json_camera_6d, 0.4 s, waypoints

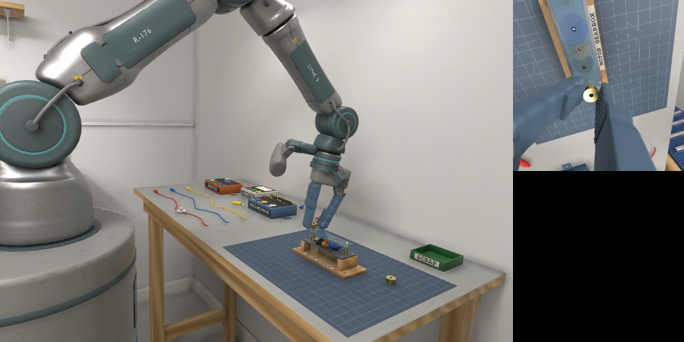R 130 126 850, -22 96 16, -97 -20 -13, 18. Base. Camera 344, 4 -98 -17
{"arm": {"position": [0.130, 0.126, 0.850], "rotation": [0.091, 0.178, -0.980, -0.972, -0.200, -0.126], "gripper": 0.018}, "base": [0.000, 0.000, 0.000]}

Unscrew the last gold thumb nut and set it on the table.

{"arm": {"position": [0.135, 0.126, 0.844], "rotation": [0.888, 0.125, -0.442, -0.440, -0.043, -0.897], "gripper": 0.000}, "base": [0.000, 0.000, 0.000]}
